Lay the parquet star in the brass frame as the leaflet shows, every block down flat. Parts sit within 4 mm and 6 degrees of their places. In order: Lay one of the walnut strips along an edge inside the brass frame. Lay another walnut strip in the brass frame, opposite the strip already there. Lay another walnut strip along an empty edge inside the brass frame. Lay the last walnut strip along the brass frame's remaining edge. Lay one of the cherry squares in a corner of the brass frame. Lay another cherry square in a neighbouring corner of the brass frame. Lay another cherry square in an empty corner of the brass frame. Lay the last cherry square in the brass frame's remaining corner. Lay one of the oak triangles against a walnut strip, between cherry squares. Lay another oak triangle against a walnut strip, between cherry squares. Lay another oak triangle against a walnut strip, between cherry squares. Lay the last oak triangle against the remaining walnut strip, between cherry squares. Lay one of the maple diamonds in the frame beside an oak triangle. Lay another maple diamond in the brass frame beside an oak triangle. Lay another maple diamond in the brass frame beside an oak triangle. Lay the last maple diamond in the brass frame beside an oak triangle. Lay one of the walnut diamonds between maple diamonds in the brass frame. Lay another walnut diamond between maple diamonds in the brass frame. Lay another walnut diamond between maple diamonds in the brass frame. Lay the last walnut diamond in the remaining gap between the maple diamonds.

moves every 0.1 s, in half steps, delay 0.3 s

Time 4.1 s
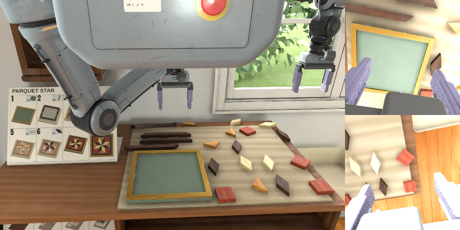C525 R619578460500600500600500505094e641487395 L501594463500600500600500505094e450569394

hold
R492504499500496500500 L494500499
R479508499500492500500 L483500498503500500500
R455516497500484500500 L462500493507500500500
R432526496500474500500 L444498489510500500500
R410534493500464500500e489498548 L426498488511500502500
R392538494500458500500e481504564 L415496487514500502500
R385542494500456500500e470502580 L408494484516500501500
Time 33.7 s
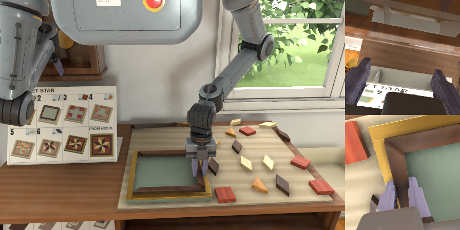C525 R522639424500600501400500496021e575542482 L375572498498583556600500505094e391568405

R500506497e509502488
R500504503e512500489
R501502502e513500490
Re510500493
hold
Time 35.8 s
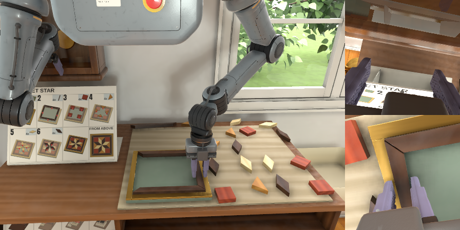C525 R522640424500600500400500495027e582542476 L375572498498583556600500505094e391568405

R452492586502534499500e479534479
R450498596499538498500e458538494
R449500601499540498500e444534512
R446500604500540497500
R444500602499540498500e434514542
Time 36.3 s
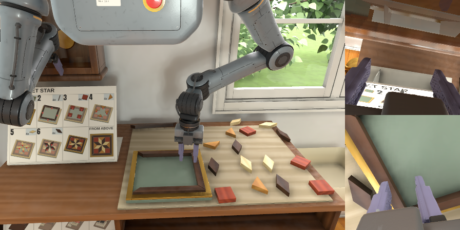C525 R512635441500600501402500520046e585545467 L375572498498583556600500505094e391568405

R442500602499542498500e430490570
R443500603499542498500e426466591
R444500605499540498500e430464580
R444500602499540498500e434466565
R443500601499540498500e435476547
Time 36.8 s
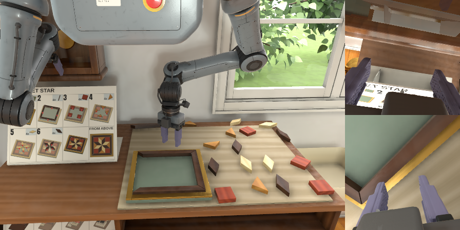C525 R496635470501600499417502556050e569549477 L375572498498583556600500505094e391568405

R443498603500540500500e437486530
R443498601498540501500
R443500601498540501500
R443502601500540500500
R449504591500538500500
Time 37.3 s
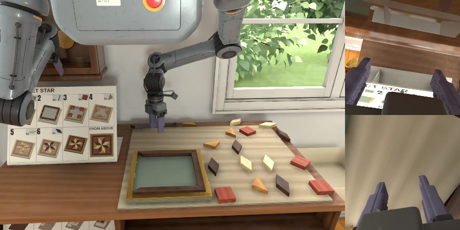C525 R480635499502600497445503583050e550542494 L375571498498583556600500505094e391568405

R456506578500532500500
R471508557500522500500
R481508537500514500500
R492510519
R496510505
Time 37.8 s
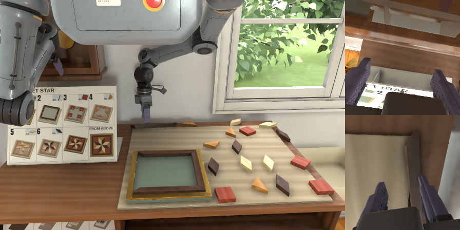C525 R467636523500600495476505597050e529539498 L375572498498583556600500505094e391568405

R502508499
hold
hold
hold
R499510498500500500486
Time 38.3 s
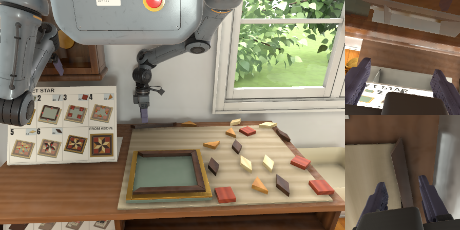C525 R465638527500600495480505598050e523538497 L375572498498583556600500505094e391568405

R499520498
R500526497
R500524497
R499524498500502500500
R500522500
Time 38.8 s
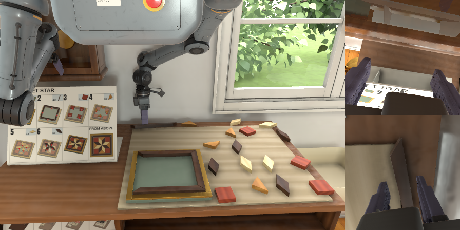C525 R465641527500600495480505598037e522539497 L375572498498583556600500505094e391568405

R500514500
R500506500
hold
hold
R500500500500500500477
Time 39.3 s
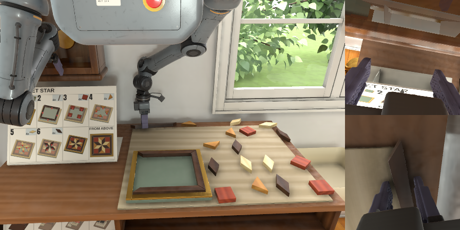C525 R465646526500600495481505598036e518540495 L375572498498583556600500505094e391568405

R500500500
hold
hold
hold
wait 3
R501480502
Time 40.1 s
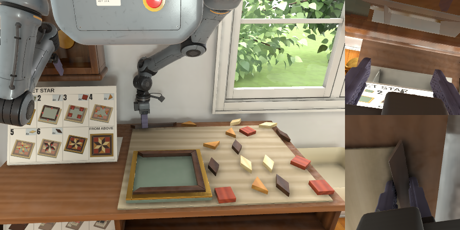C525 R465646526500600495481505598022e518540494 L375572498498583556600500505094e391568405

R502464499
R509466486503500500500
R516476465504500499500
R522488453507500500500
R517496457
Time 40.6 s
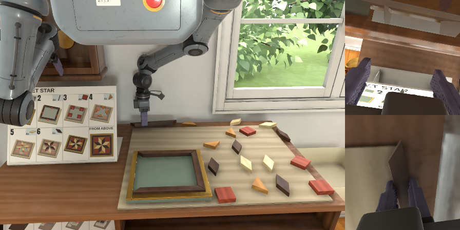C525 R465642526500600495481505598021e521539496 L375572498498583556600500505094e391568405

R511512472497500500500
R503524490492500499500
R499524498493500500500
R500518500
R500510500
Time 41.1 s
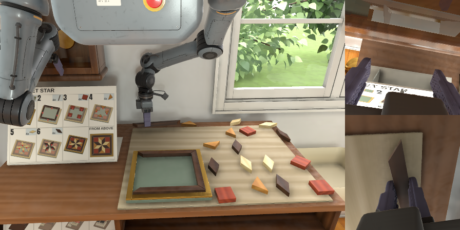C525 R469640516500600499481501598021e534543494 L375572498498583556600500505094e391568405

R500504500500500500515
hold
hold
hold
hold
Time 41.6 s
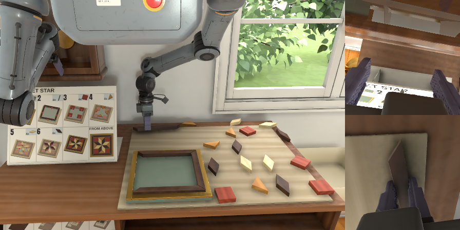C525 R469644516500600495481505598021e531544494 L375572498498583556600500505094e391568405

hold
R500492500
R500482500
R501478502502500499500
R500478500504500499514
R499478496507500500500
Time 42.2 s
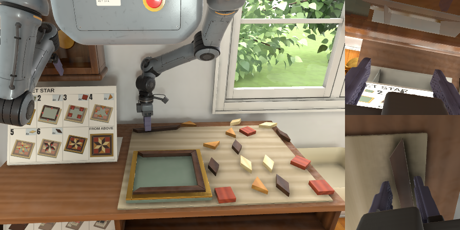C525 R469644516500600495481505598036e531544494 L375572498498583556600500505094e391568405

R502482496507500500500e516492508
R502494499
R498504501
hold
hold
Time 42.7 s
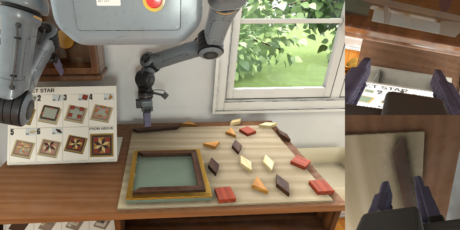C525 R469638516500600500481500598044e535542495 L375572498498583556600500505094e391568405

hold
hold
R501510502500500500486
R501518502
R501520502
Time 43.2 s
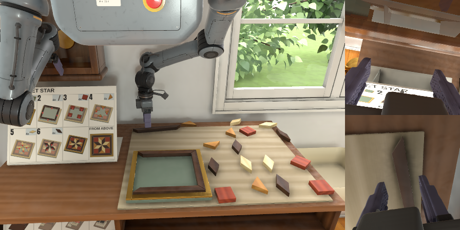C525 R469638516500600500481500598050e535542495 L375572498498583556600500505094e391568405

R500520503501502502500
R500520503
R500520500500500500500
R500514500
R500506500
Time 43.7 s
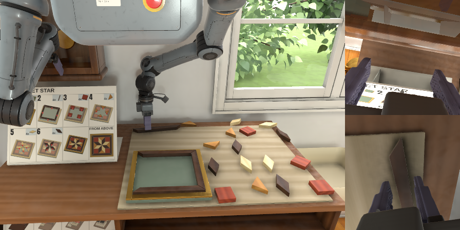C525 R469643516500600500482500598036e534543494 L375572498498583556600500505094e391568405

R500502500
R500502500500500500477
hold
hold
hold
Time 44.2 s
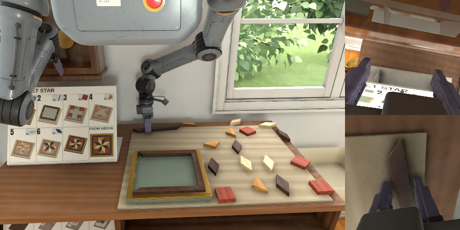C525 R469646516500600500482500598036e533544493 L375572498498583556600500505094e391568405

hold
hold
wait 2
R500478500500500500490
R500456497
R500454487500494500500
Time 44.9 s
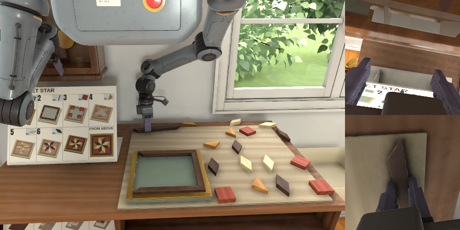C525 R469646516500600500482500598021e532544493 L375572498498583556600500505094e391568405

R500462470500486500500
R499472443500474500500
R501480419500464500500
R501488396499456498500
R499496383499450498500e503502498
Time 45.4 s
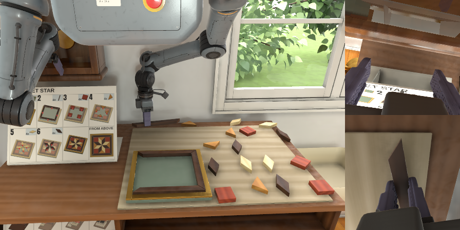C525 R469636511500600501474499597021e537542495 L375572498498583556600500505094e391568405

R498500378500448500500e492496503
R498500378500448500500e483500500
R500500377499448498500e468498504
R500500377499446498500e459504499
R498500378500446500500e448508491
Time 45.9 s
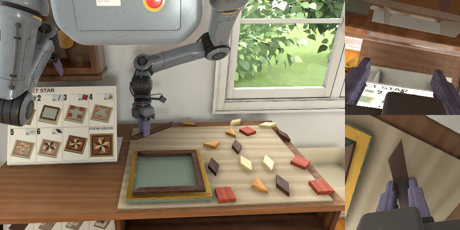C525 R469634481500600501434499575021e540543494 L375571498498583556600500505094e391568405

R500500377499448498500e433504491
R500500377499448498500e427510480
R499500380500448500500e433522465
R501498392500454500500e439526459
R500498410499462498500
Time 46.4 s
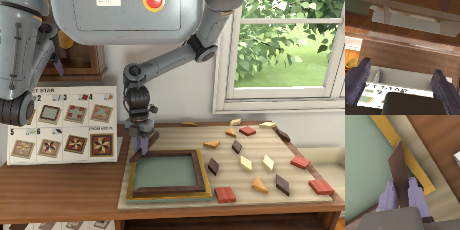C525 R469634447500600501406500533021e527544493 L375572498498583556600500505094e391568405

R499498436499472498500
R500500460500482500500
R501504482500492500500
R501508494
hold
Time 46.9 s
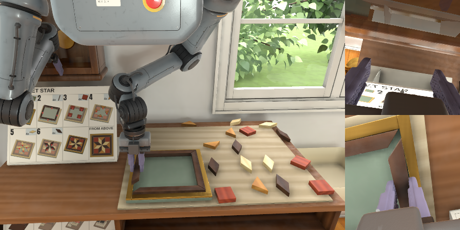C525 R469634422500600500400500497021e511550482 L375572498498583556600500505094e391568405

hold
hold
R500508503
R500516503
R498516501
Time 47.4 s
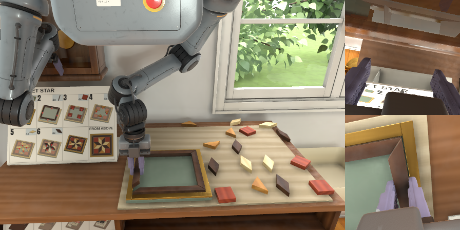C525 R469635421500600500400500495021e510551481 L375572498498583556600500505094e391568405

R500512500
R500512500
R500514500e515510494
R500514500e522516489
R500510497e517514490
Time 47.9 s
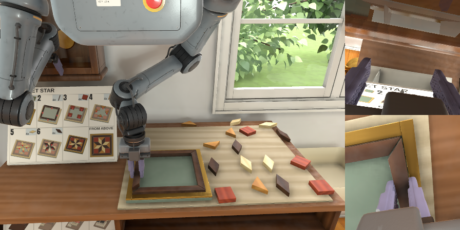C525 R469638421500600500400500495021e511552480 L375572498498583556600500505094e391568405

R500506500501500502500
R500506503
R500506503
R500504500
R499502498
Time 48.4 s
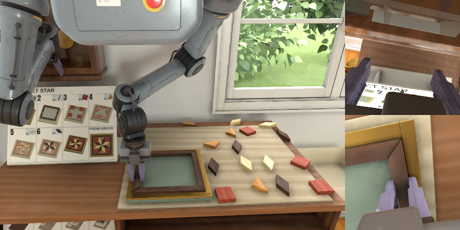C525 R469641421500600500400500495021e514554478 L375572498498583556600500505094e391568405

hold
R497500500
hold
hold
R500500500500500500510
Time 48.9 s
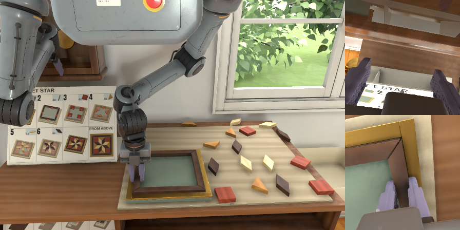C525 R469642421500600500400500495021e514554478 L375572498498583556600500505094e391568405

R500500500500500500506
hold
hold
hold
hold
hold
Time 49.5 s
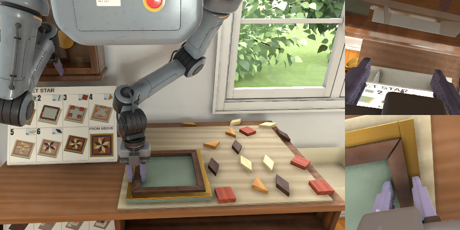C525 R469642421500600500400500495031e514554478 L375572498498583556600500505094e391568405

hold
R500492500
R503482500
R514476505500502500500
R532474506500504500540
R558478511500508500540
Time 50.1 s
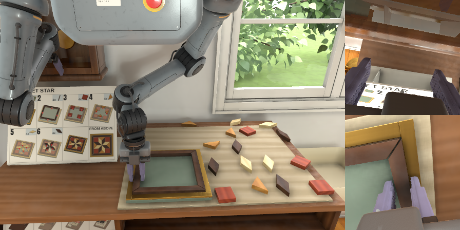C525 R469641421500600500400500495027e514554478 L375572498498583556600500505094e391568405

R584484514500514500540
R607492519500516500535
R620498522500518500500
R625500523500520500500
R621500521500518500500e650450519
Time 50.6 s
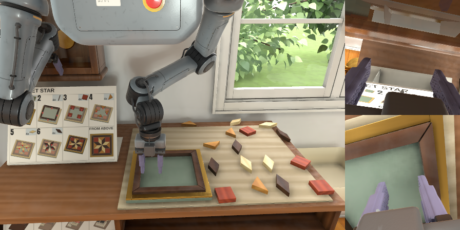C525 R484635424499600500400499503055e524553483 L375571498498583556600500505094e391568405

R603500517499514498500e640446507
R585500513499512498500e612444503
R572500513498512501500e615444483
R572500513500512503500e647446442
R581500514501512502500e649444412
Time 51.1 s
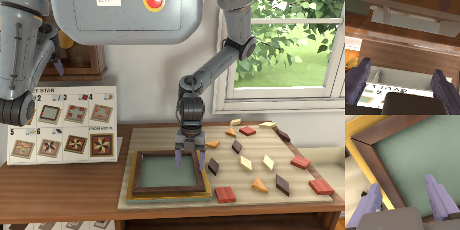C525 R514635429500600500402500518069e561542489 L375572498498583556600499505094e391568406

R584500514501512502500e624440409
R590500520501514502500e606430405
R605502523500516500500e603418384
R623502523500518500500e589412370
R627500522501520502500e565412378
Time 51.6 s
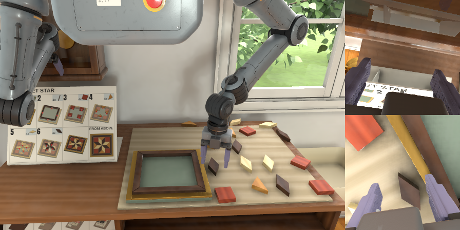C525 R536635433500600500404500530069e597527473 L375572498498583556600499505094e391568405

R627500522501520502500e542418400
R627500522500518500500e524432429
R627500525500518500500
R625500526500520500500
R624500521500520500500
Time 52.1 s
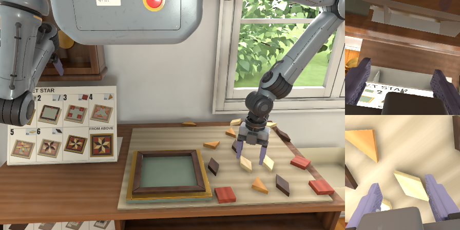C525 R572635439499600500412499547069e618504442 L375572498498583556600500505094e391568405

R624500521500518500500
R614506521499518498500
R600516520499516498500
R575522513500512500500
R550522510502508499500
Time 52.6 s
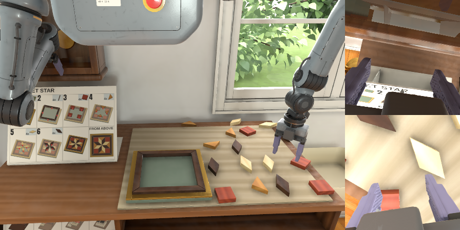C525 R607635445499600500422499562069e620492432 L375572498498583556600500505094e391568405

R526518505
R508508501
R502502499
hold
hold
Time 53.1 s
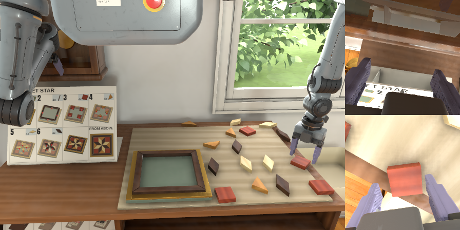C525 R622640449500600500427499569069e619495435 L375572498498583556600500505094e391568405

hold
R498504504500504500500
R497510510500508500500
R497512510500508500500
R498512504
R500514500500502500500
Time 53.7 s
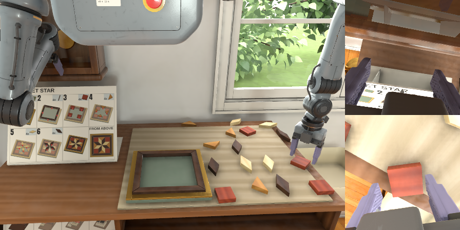C525 R622641449500600500428500569069e619496436 L375572498498583556600500505094e391568405

R500516500
R500512500
R500506500
hold
R500500500
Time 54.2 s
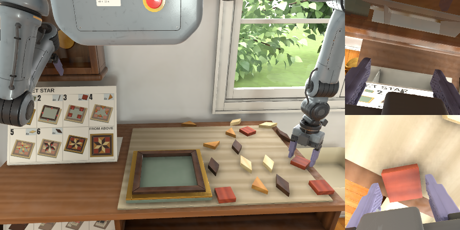C525 R622644450500600500431500572069e619500438 L375572498498583556600500505094e391568405

R500500500500500500477
hold
hold
hold
hold
hold
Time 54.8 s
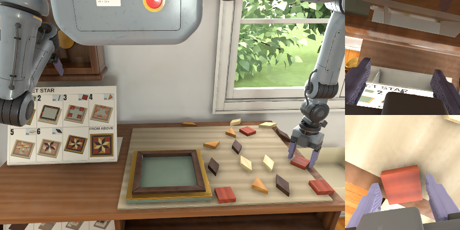C525 R622645450500600500431500572065e619500439 L375572498498583556600500505094e391568405

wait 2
R500480500
R497458500
R486456495500504500500
R468464491498506501500
R441472485498510501500
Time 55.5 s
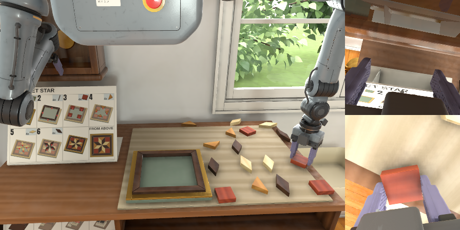C525 R621642450500600500431500572054e619499438 L375571498498583556600500505094e391568405

R419480479500516500500
R397490470500520500500
R382498467500522500500
R375500464500522500500
R377500463500522500500
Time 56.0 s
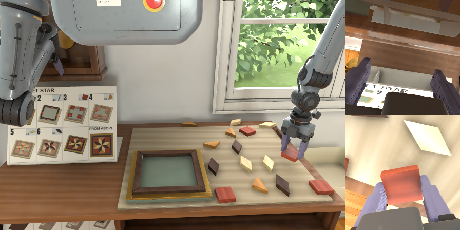C525 R606634446500600500439500579054e620491432 L375572498498583556600500505094e391568405

R378500465500522500500
R378500465501522502500
R378500465500524503500
R378500465498524501500
R376500466500522500500e463596541
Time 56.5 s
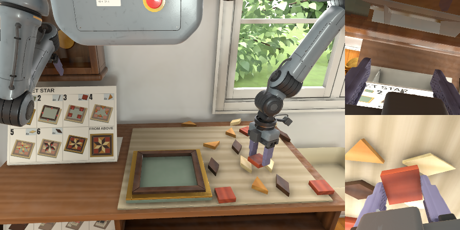C525 R572634436500600500457500590054e619499437 L375572498498583556600500505094e391568405

R375500464500522500500
R376500466500522500500
R379500466500522500500
R392502467500520500500
R409506473500518500500
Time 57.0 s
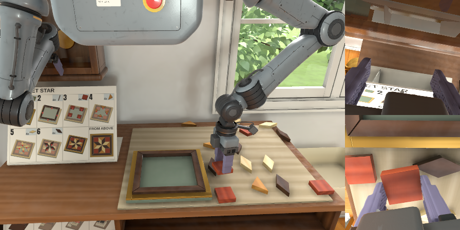C525 R538634426500600500478500598054e610523447 L375572498498583556600500505094e391568405

R436506481500512500500
R459506489500508500500
R482508496
R496508498
R500506500
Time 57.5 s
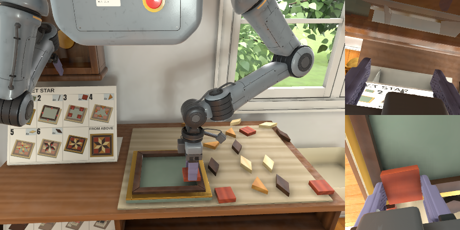C525 R514635419500600500494500600054e593547448 L375571498498583556600500505094e391568405

hold
hold
hold
R503500498
R502502496
R500502497502498499500
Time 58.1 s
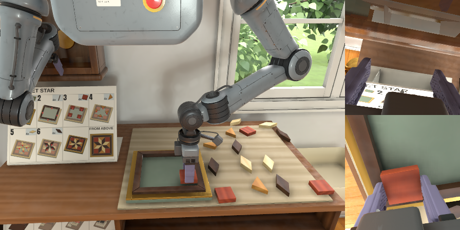C525 R512636418500600500495500600054e591549446 L375572498498583556600500505094e391568405

R500504500
R500508503500500500500
R502512499
R502512499
R500512500
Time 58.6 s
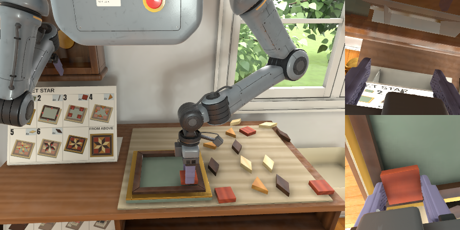C525 R512637418500600501495499600054e590550448 L375572498498583556600500505094e391568405

R502508499
R505502496
hold
hold
R503502498499500498510
